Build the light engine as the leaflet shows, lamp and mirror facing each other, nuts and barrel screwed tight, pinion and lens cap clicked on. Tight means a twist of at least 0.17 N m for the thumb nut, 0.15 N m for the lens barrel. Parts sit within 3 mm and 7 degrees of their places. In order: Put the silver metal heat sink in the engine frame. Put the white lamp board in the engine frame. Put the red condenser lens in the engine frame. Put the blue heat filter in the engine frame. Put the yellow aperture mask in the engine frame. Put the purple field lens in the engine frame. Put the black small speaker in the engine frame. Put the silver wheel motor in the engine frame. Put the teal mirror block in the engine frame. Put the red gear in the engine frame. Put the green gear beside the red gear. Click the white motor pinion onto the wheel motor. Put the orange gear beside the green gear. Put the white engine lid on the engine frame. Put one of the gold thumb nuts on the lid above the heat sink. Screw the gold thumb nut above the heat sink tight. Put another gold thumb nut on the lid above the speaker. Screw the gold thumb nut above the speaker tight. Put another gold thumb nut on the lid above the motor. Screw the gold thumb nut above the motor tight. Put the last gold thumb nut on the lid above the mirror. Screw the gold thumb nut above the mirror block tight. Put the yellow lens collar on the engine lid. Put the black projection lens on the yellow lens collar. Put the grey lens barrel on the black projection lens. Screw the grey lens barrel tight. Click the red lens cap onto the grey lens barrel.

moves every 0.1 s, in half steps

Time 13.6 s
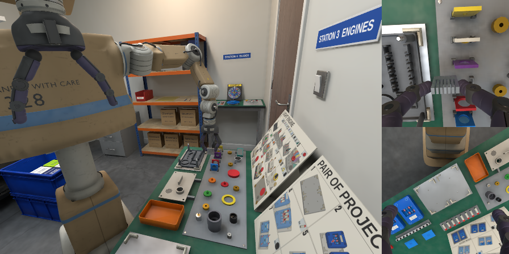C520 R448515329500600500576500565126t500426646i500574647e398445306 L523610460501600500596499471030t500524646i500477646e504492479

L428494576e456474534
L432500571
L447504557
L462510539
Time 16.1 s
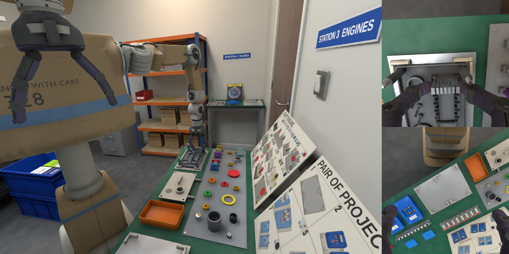C520 R448516329500600500576500565126t500426646i500574647e398445306 L508617476501600500596499471033t500525646i500476646e503490479

Lt500506500i500494500
Lt500506500i500493500
Lt500504500i500496500
hold
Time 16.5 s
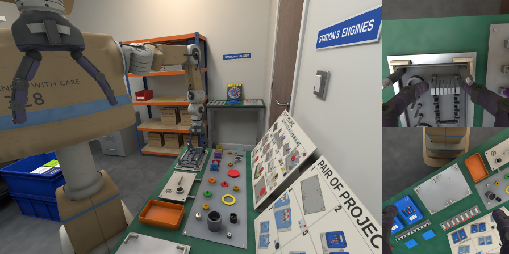C520 R448516329500600500576500565126t500426646i500574647e398445306 L508617476501600500596499471046t500532646i500469646e503491479

hold
hold
L497492500e505496494
L497474500e496480502
L503456500e484466510
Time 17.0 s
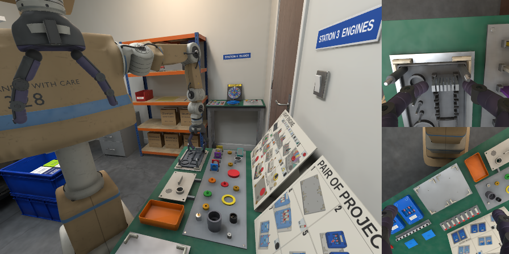C520 R448516329500600500576500565126t500426646i500574647e398445306 L508614476501600500596499472046t500532646i500469646e502489479

L519442495e474456515
L545446490
L577466483
L598488480
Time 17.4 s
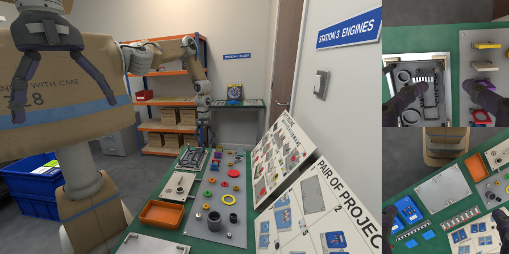C520 R448516329500600500576500565126t500426646i500574647e398445306 L521606473501600500596499471046t500532646i500469646e499482481

L599504479
L584514481502500501500
L552524488
L524528494
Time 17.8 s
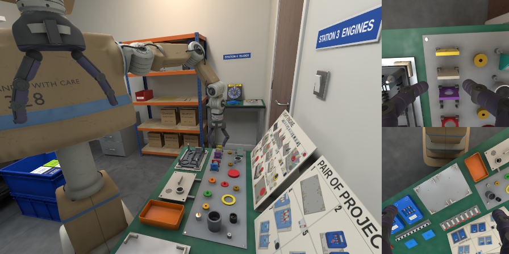C520 R448516329500600500576500565126t500426646i500574647e398445306 L536610470499600500596501471046t500532646i500469646e507490476

L504518498
hold
hold
L499508502
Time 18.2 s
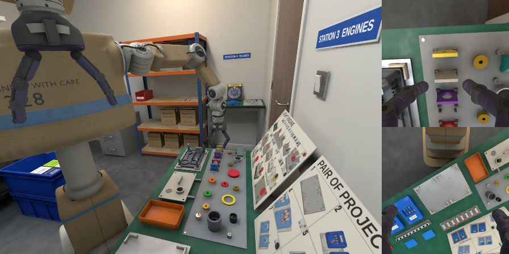C520 R448515329500600500576500565126t500426646i500574647e398445306 L536612470500600500596500471046t500532646i500469646e508492474

L499522502500500497500
L497530500
L497526500
L496514499
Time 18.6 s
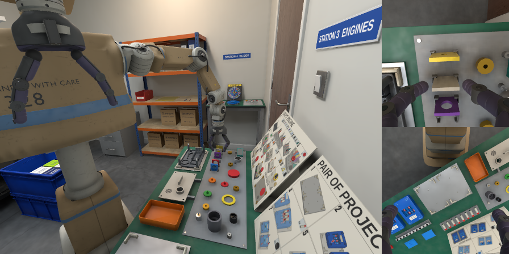C520 R448516329500600500576500565126t500426646i500574647e398445306 L537618470500600500596500471046t500532646i500469646e511496472

L497502500
hold
hold
Lt500495500i500505500
hold
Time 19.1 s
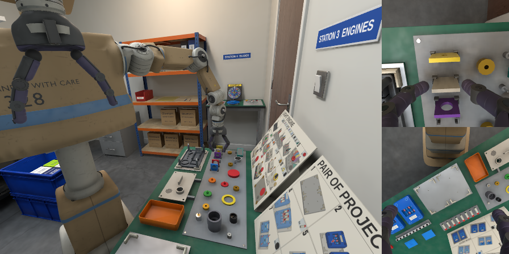C520 R448516329500600500576500565126t500426646i500574647e398445306 L537618470501600500596499471041t500529646i500471647e511497471

Lt500495500i500505500
Lt500496500i500505500
Lt500496500i500505500
Lt500498500i500505500
Lt500497499i500504499
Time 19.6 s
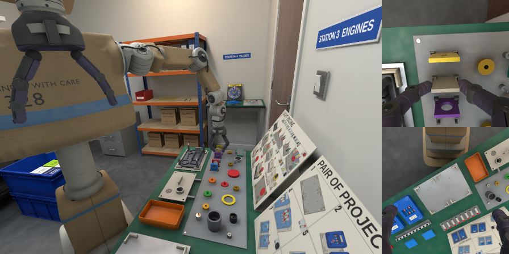C520 R448516329500600500576500565126t500426646i500574647e398445306 L537618470501600500596499471033t500525646i500475647e511497471

Lt500493498i500511497
Lt500488496i500517494
Lt500488496i500517494
L497492500t500487496i500518494
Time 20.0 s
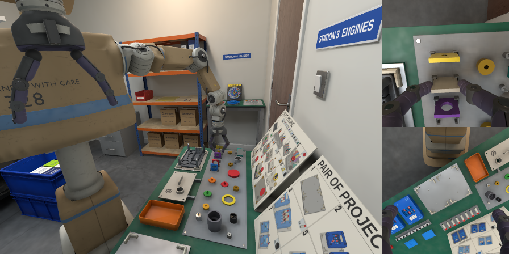C520 R448516329500600500576500565126t500426646i500574647e398445306 L537618470501600500596499471031t500524646i500477646e511497471

L497480500
L497464500
L496448499
L479442500
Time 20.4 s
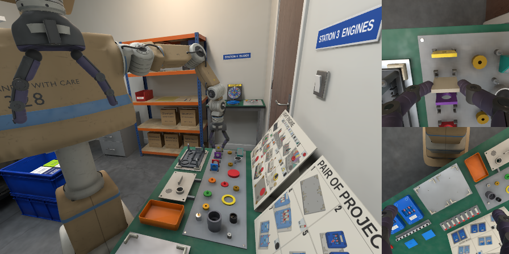C520 R448516329500600500576500565126t500426646i500574647e398445306 L537612470501600500596499471030t500524646i500477646e508492474

L452444504e462456533
L418456507
L393478506
L386502508499500502500
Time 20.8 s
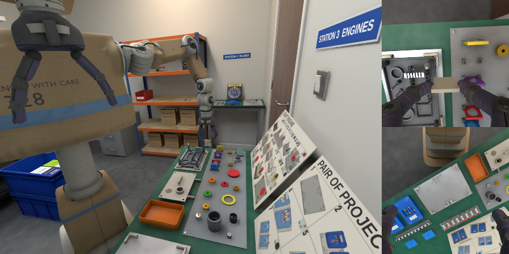C520 R448515329500600500576500565126t500426646i500574647e398445306 L519604471501600501596499471030t500524646i500477646e499482481

L404522505
L432534506
L463540503
L487532500
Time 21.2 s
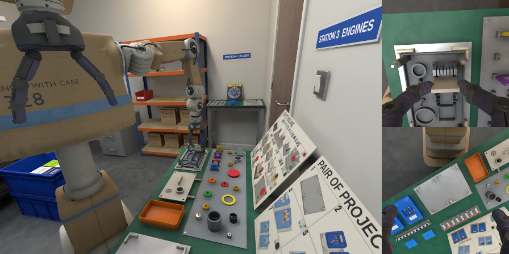C520 R448516329500600500576500565126t500426646i500574647e398445306 L507612472501600500596499471030t500524646i500477646e500485481

L496516499
hold
hold
hold
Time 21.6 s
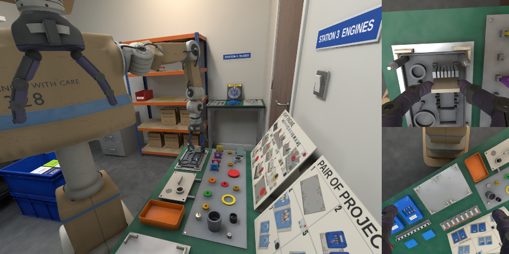C520 R448516329500600500576500565126t500426646i500574647e398445306 L507613472501600500596499471030t500524646i500477646e502487480

L500498500
L500502500
L498504499
L497506500
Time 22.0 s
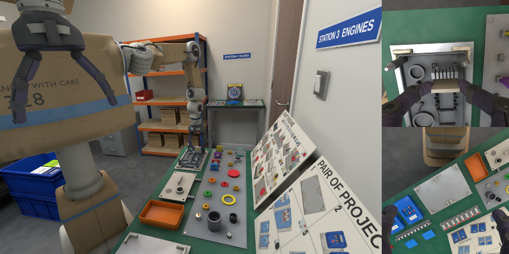C520 R448516329500600500576500565126t500426646i500574647e398445306 L507614472501600500596499471030t500524646i500477646e502487479

L497508500
L497508500
L497508500
L497508500
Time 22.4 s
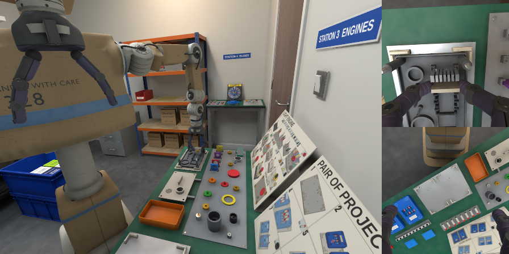C520 R448516329500600500576500565126t500426646i500574647e398445306 L507616472500600500596500471030t500524646i500477646e504489478

L497506500e512508489
hold
hold
hold
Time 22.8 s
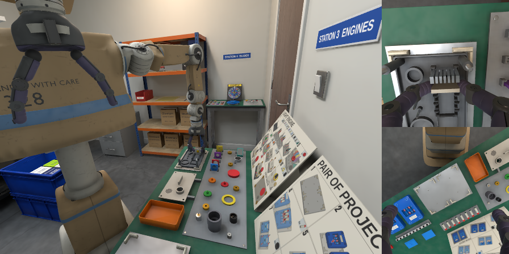C520 R448516329500600500576500565126t500426646i500574647e398445306 L507617472501600500596499471031t500524646i500476646e505490477

Lt500494498i500509497
Lt500501500i500501500
Lt500502500i500498500
Lt500504500i500496500
Lt500506500i500493500
hold
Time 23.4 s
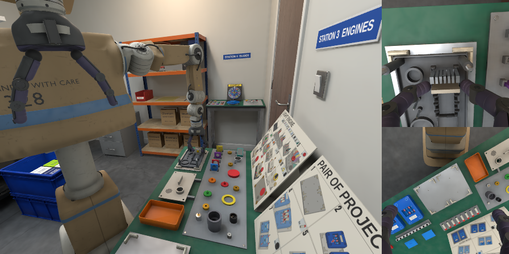C520 R448516329500600500576500565126t500426646i500574647e398445306 L507617472501600500596499471042t500530646i500471646e505490477

hold
Li500499500
hold
hold
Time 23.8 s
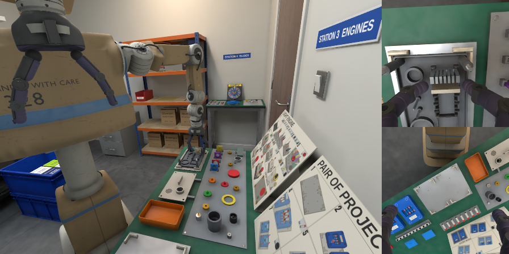C520 R448516329500600500576500565126t500426646i500574647e398445306 L507617472501600500596499471046t500532646i500469646e505490477

L497484500
L498462499
L507454485
L521460463
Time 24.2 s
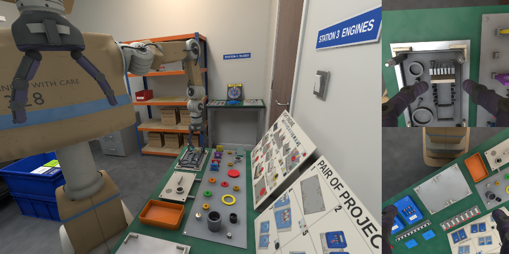C520 R448515329500600500576500565126t500426646i500574647e398445306 L509610470501600500596499471046t500532646i500469646e502485479

L541474435
R497498500 L558488413
L568496398500498500500
L567498399
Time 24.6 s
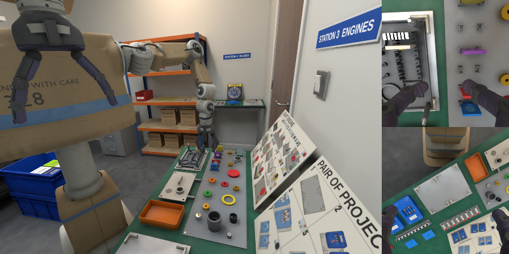C520 R448516329500600500576500565126t500426646i500574647e398445306 L521609452501600500596499472046t500532646i500469646e506488476

L551502418
L534514445
L514516470500500500500
L505508488
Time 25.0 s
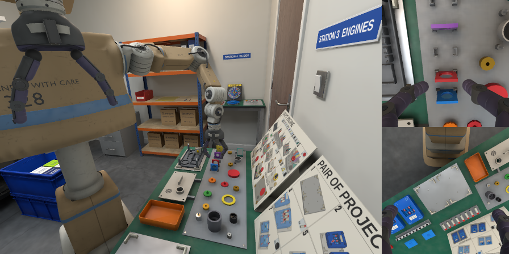C520 R448516329500600500576500565126t500426646i500574647e398445306 L528611442500600500596500472046t500532646i500469646e512496470

hold
hold
hold
L497512500
L496524502500502500500
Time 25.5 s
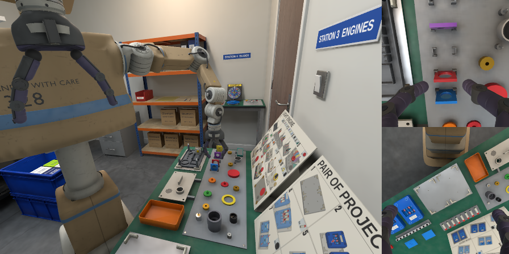C520 R448515329500600500576500565126t500426646i500574647e398445306 L528612442500600500596500472046t500532646i500469646e512497469

L496530502
L497526500
L497516500
hold
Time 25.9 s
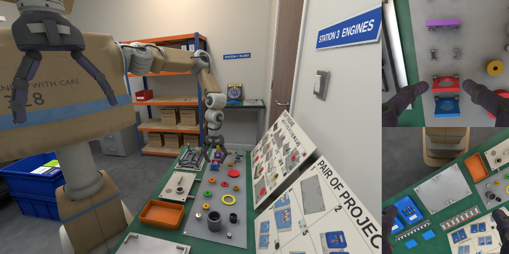C520 R448516329500600500576500565126t500426646i500574647e398445306 L528618442500600500596500471046t500532646i500469646e514500467

hold
hold
Lt500496500i500505500
hold
Lt500496500i500505500
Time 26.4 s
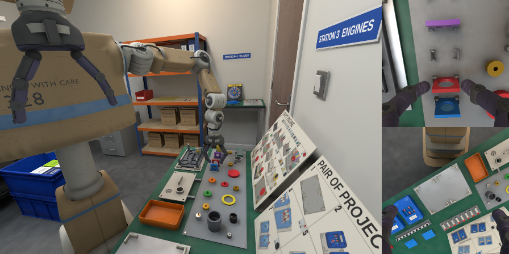C520 R448515329500600500576500565126t500426646i500574647e398445306 L528618442500600500596500471040t500529646i500472646e514500467

Lt500496500i500505500
Lt500496500i500505500
Lt500496500i500505500
Lt500498500i500503499
Lt500494498i500510497
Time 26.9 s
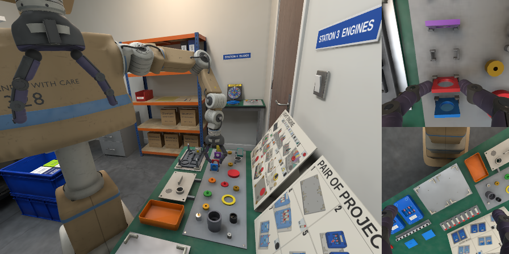C520 R448515329500600500576500565126t500426646i500574647e398445306 L528618442500600500596500471033t500526646i500476647e514500467

Lt500489496i500517494
Lt500488496i500517494
L497492500i500518494
L497482500
